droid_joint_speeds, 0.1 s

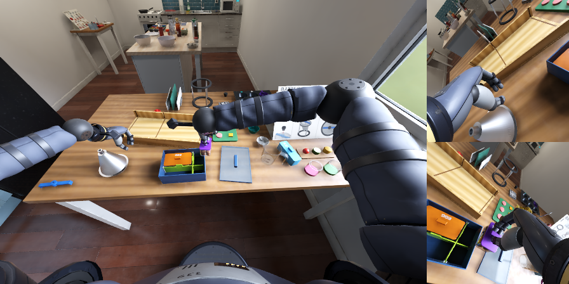R joints 97 13 -106 102 56 -77 98, 531 33 187, 0 -1 -100, 100 -2 0, 7, tips 15 35 125, 23 57 125, 6 56 126, -10 43 56, -22 42 51. L joints 68 74 -82 97 68 -43 23, 559 401 125, 0 0 -100, -99 14 0, 17, tips 15 -31 124, 24 -62 125, 6 -63 125, -10 -40 66, -22 -39 59. Torso joints 768. Base. Head 0 49. Camera 129 0 636, 66 0 -75, 0 -100 0

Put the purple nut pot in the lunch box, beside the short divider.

[-0.15, -0.24, -0.05, -0.28, -0.18, 0.18, -0.13, 1.00, 0.000, 0.000, 0.000, 0.000, 0.000, 0.000, 0.000, 0.000, 0.000, 0.000, 0.000, 0.000, 0.000, 0.000, 0.000, 0.01, 0.00, 0.00, 0.01, -0.01, -0.01, 0.01, 0.82, 0.000, 0.000, 0.000, 0.000, 0.000, 0.000, 0.000, 0.000, 0.000, 0.000, 0.000, 0.000, 0.000, 0.000, 0.000, -0.002, 0.000, 0.000, 0.00, 0.00, 0.00]
